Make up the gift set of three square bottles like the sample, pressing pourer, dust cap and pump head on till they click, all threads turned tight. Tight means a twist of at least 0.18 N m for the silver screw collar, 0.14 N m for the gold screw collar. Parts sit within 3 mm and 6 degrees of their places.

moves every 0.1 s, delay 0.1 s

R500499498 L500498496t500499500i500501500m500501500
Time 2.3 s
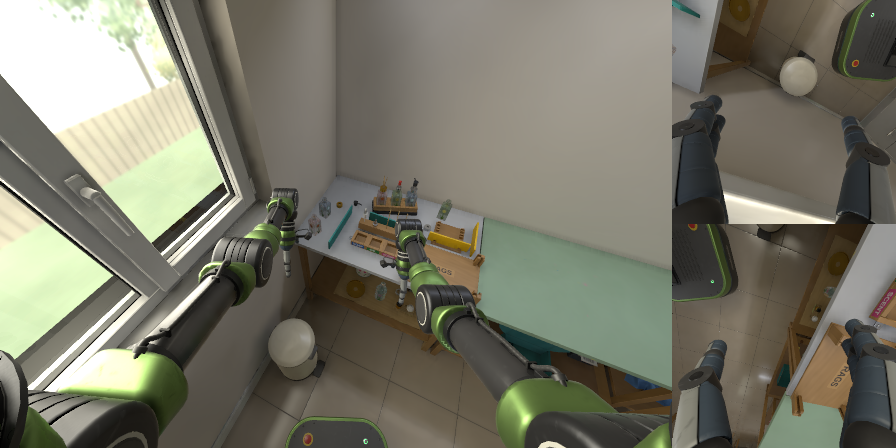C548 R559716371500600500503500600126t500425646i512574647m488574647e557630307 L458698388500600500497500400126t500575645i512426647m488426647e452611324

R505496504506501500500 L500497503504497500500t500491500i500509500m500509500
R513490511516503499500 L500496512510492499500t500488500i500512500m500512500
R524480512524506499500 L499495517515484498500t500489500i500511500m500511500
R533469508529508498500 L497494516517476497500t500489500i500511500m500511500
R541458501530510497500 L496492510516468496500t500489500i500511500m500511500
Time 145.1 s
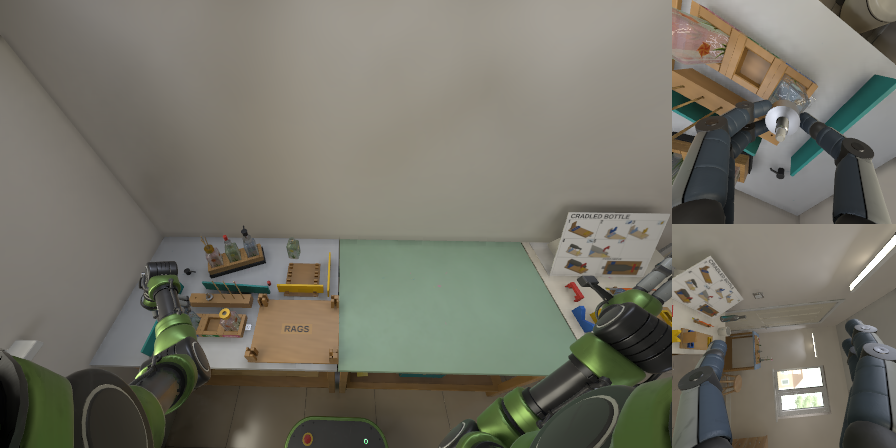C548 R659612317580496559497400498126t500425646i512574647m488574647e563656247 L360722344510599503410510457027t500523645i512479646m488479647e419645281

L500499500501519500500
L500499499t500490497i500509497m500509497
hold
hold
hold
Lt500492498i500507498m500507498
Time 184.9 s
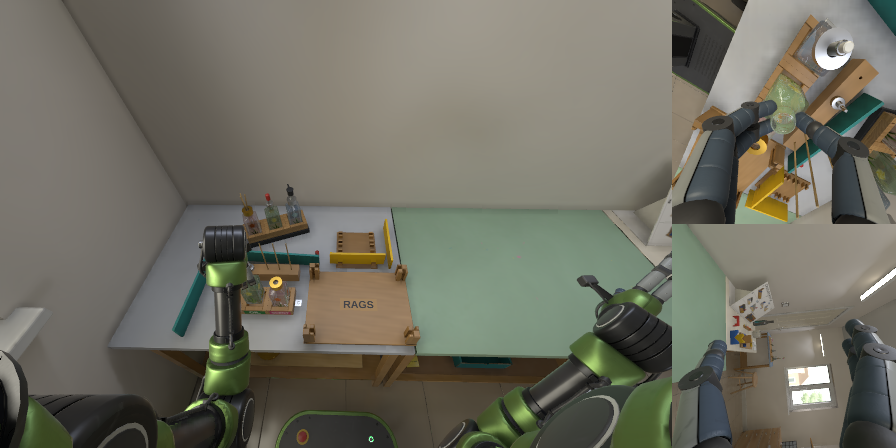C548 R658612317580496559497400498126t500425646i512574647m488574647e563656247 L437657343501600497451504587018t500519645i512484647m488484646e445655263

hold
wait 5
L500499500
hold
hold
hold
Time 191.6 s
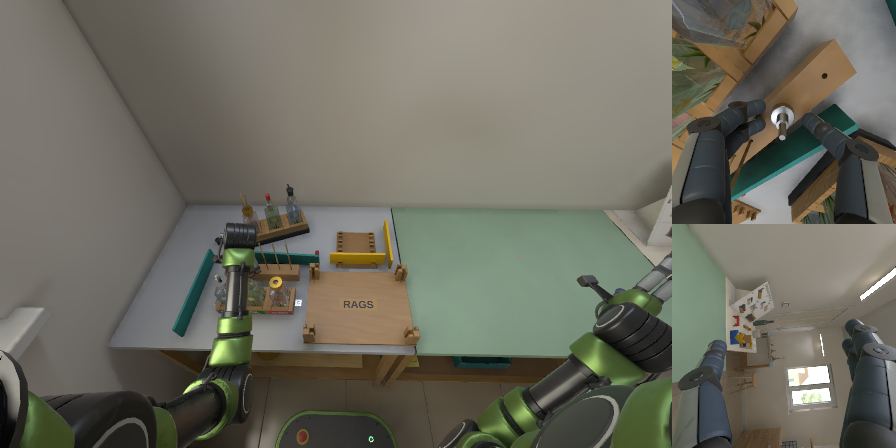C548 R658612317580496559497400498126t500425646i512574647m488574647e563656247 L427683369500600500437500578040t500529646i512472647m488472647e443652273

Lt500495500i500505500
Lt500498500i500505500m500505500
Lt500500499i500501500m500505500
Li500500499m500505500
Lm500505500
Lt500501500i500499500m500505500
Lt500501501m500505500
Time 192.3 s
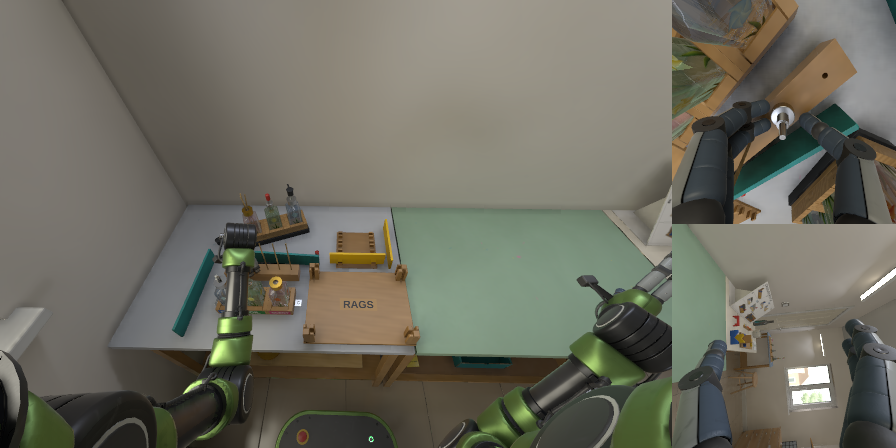C548 R658612317580496559497400498126t500425646i512574647m488574647e562656247 L427683369500600500437500578031t500526645i512476646m488479646e443652273

Lm500505500
Lm500505500
Lm500505500
Lm500505500
Lm500505500
Lt500496499i500502500m500502499
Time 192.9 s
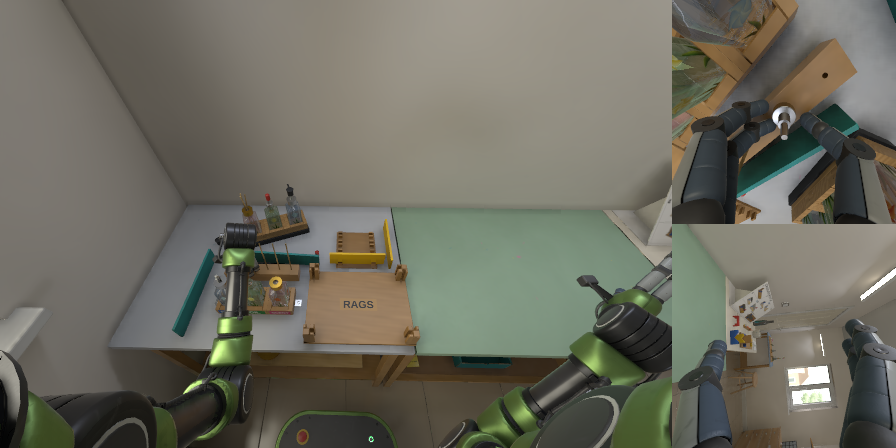C548 R658612317580496559497400498126t500425646i512574647m488574647e563656247 L427683369500600500437500578030t500527646i512475646m488485646e443652273

Lt500491498i500506499m500505498
Lt500488496i500508498m500507497
Lt500493498i500506499m500505498
L498499499i500506498m500505498
L498491499t500496499i500507498m500506498
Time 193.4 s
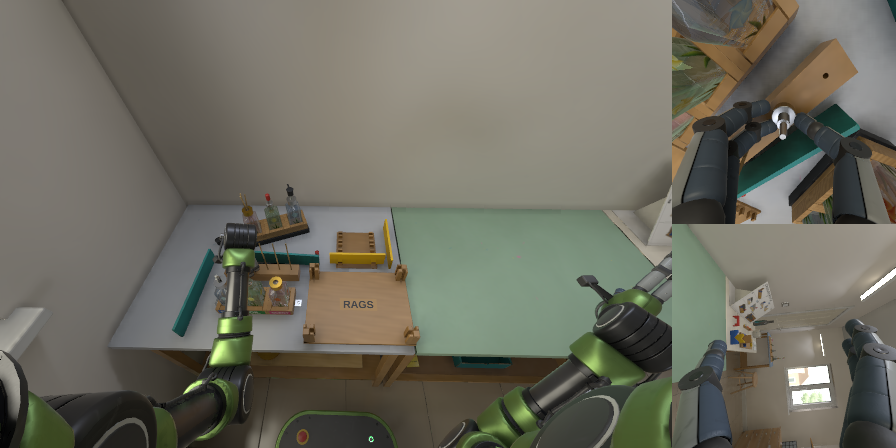C548 R658612317580496559497400498126t500425646i512574647m488574647e563656247 L427683369500600500437500578021t500520644i512477646m488486646e443653273

L499480499t500494498i500509498m500508498
L500468496t500495499i500505499m500507498
L502460492500501500500t500496499i500501500
L506453483500503500500i500501500
L510448474500505499500
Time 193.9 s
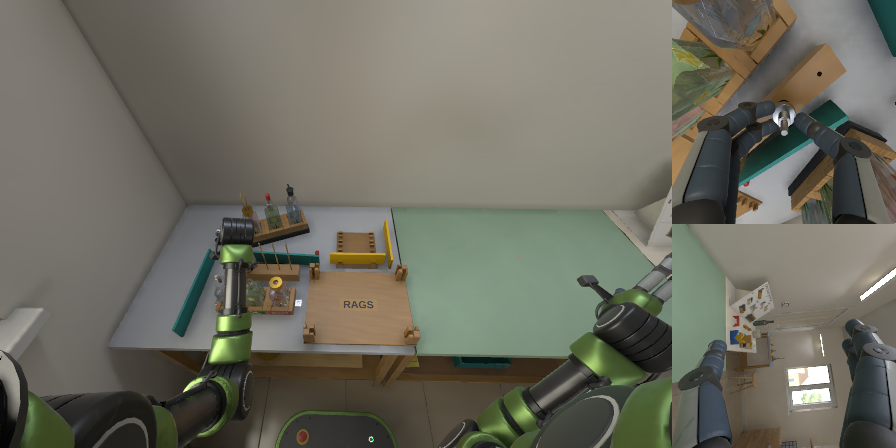C548 R658612317580496559497400498126t500425646i512574647m488574647e563656247 L427676368500600500437500578018t500520644i512482645m488487646e443652274

L513446466499507499500
L515447460499508499500t500495499i500503500m500507498
L515453458498508499500t500493498i500504499m500508497
L515460458498508500500t500492498m500509497
L514472462498507500500
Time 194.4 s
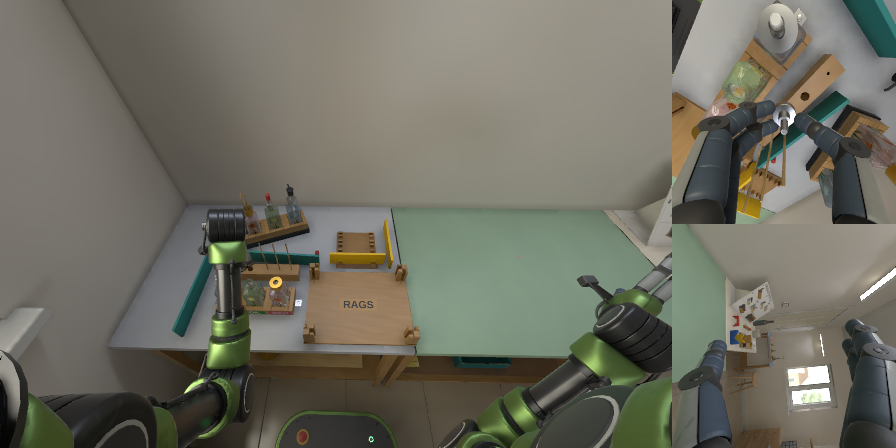C548 R658612317580496559497400498126t500425646i512574647m488574647e563656247 L431656356500600500444500583018t500520644i512482646m488487646e444652273

L512484467499507500500i500505499m500509497
L509499476499505499500
L505508484t500494498i500504499m500508497
L503510491t500495499i500502499m500507498
L501507496
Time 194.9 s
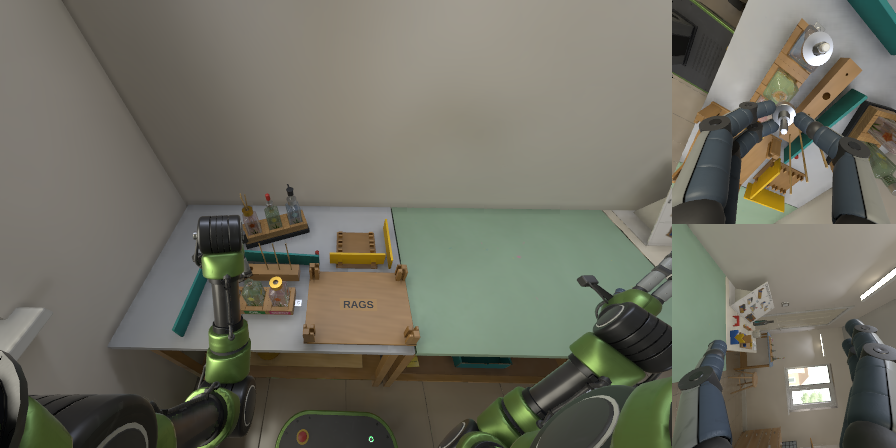C548 R658612317580496559497400498126t500425646i512574647m488574647e563656247 L436650344500600499451501587017t500519644i512483646m488488646e445654268

hold
hold
hold
hold
L501504499499500504500
L502508499499500507500
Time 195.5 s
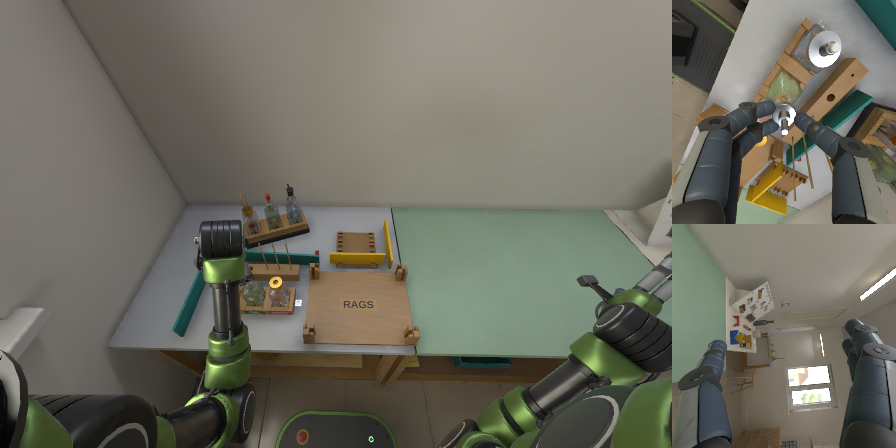C548 R658612317580496559497400498126t500425646i512574647m488574647e563656247 L436652344501600498451502587018t500520645i512482645m488488647e445654266

L502513498499500508500
L502516498499500506500
L501517498
L500517499500500502500
L500512499
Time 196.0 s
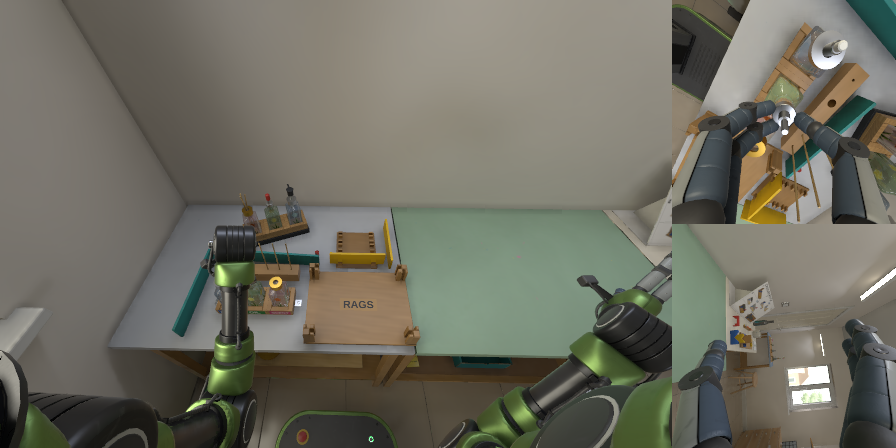C548 R658612317580496559497400498126t500425646i512574647m488574647e563656247 L437657343493600497451499587018t500520645i512482645m488488647e446655262

hold
L499503499
L499501499
hold
hold
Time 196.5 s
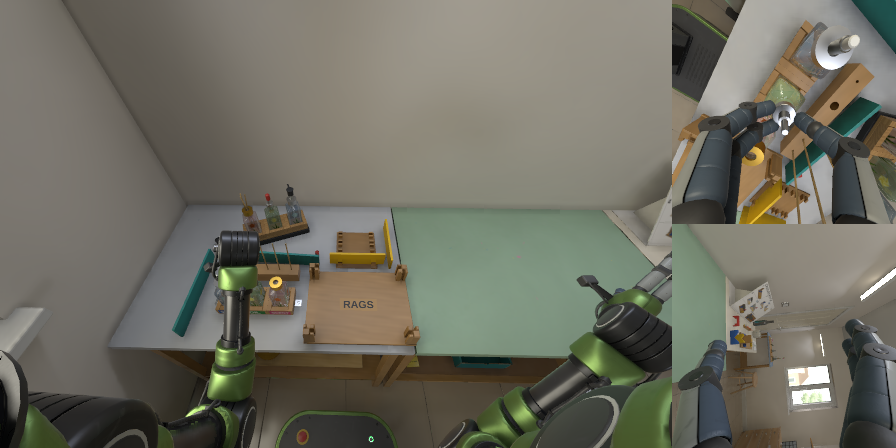C548 R658612317580496559497400498126t500425646i512574647m488574647e563656247 L437660343492600497451499587018t500520645i512482645m488488647e446655260

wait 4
Lt500488496i500507498m500512495
L499501499t500479491i500515495m500519491
L499506499t500475488i500518493m500522489
L499511499i500518493m500523489
L499516499t500473486i500521491m500526487
L499519499t500470483i500524489m500528485
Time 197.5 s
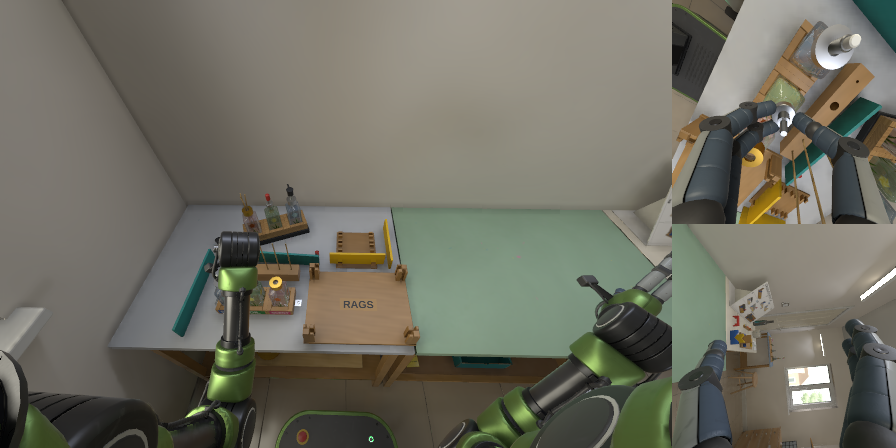C548 R658612317580496559497400498126t500425646i512574647m488574647e562656247 L437661344492600498451498587015t500518644i512483645m488489646e446656260

L499520499t500467480i500526488m500529485
hold
hold
hold
L498512500
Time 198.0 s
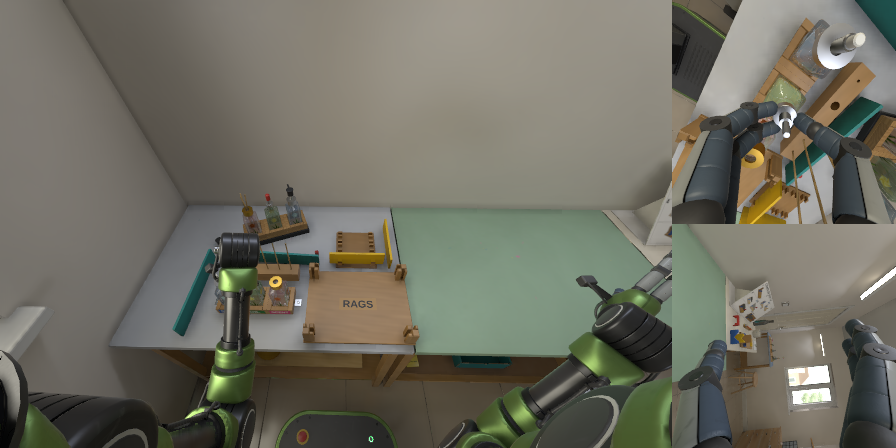C548 R658613318580496559497400497126t500425646i512574647m488574647e562656248 L437661345492600498451498587014t500519643i512485644m488490644e445656260

L498505500499500500500
L498500500
L499495499
L499494499
hold
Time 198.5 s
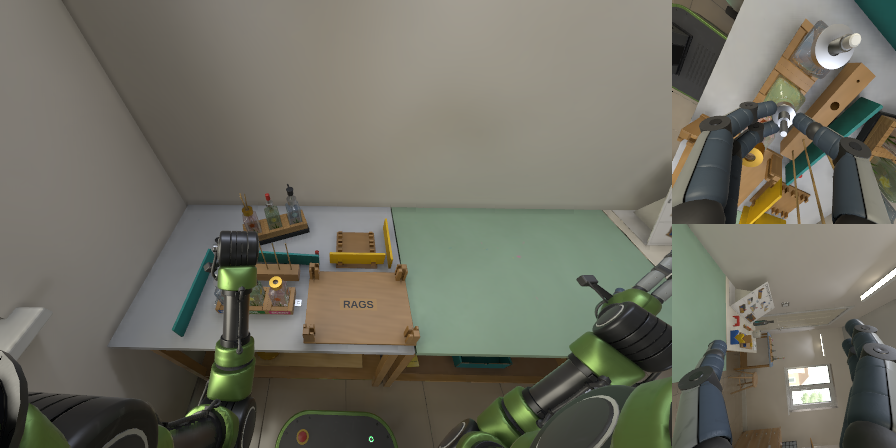C548 R658612318580496559497400498126t500425646i512574647m488574647e563656247 L437660344493600497451499587014t500518643i512484645m488490646e446655260

Lt500469483m500527485
Lt500474488i500521491m500523488
Lt500477490i500519493m500521490
hold
Li500519492
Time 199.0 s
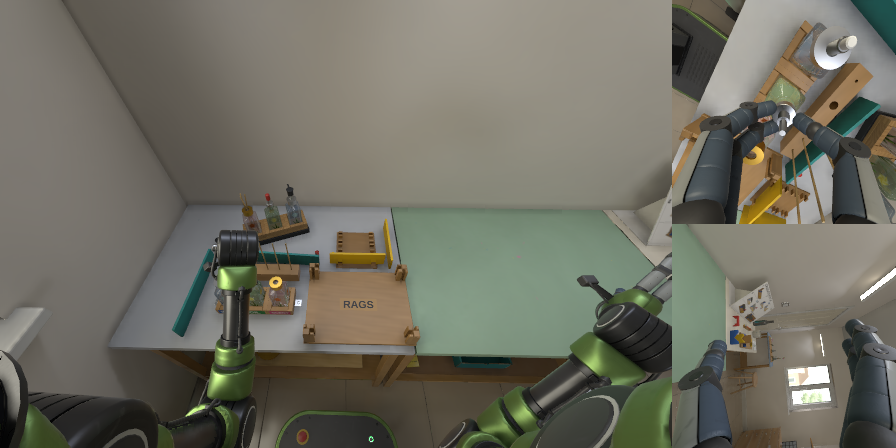C548 R658612317580496559497400498126t500425646i512574647m488574647e563656247 L437659344492600497451499587014t500518643i512483645m488489646e446655261

L499503499
L499505499
hold
hold
Lt500475488i500520491m500523488
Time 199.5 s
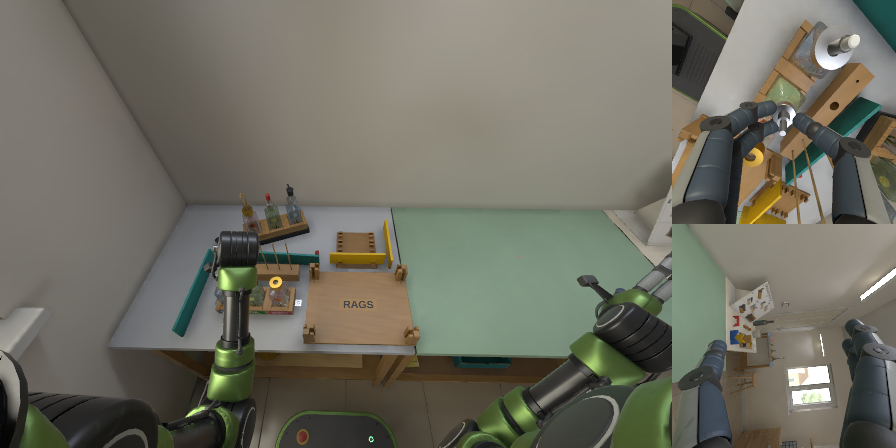C548 R658612317580496559497400498126t500425646i512574647m488574647e563656247 L437660344492600497451499587015t500518643i512484645m488489646e446655260

L499502499t500471486i500523490m500526486
Lt500468483i500526488m500528484
Lt500467482i500527487m500530483
Lt500474487i500521491m500523488
Lt500491497i500507498m500508497
Lt500501500i500499500m500499500
Lt500502500i500498500m500498500
Lt500502500i500497500m500497500
Lt500503500i500496500m500496500
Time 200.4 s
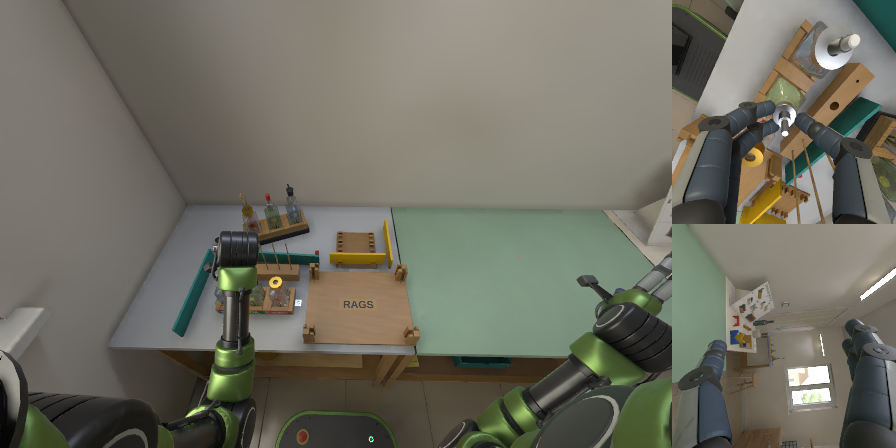C548 R658612317580496559497400498126t500425646i512574647m488574647e562656247 L437660344492600497451499587018t500520644i512482645m488488646e446655260

Lt500510501i500491501m500483500
Lt500511501m500483500
Lt500506501m500489500
Lt500500501m500497500
hold
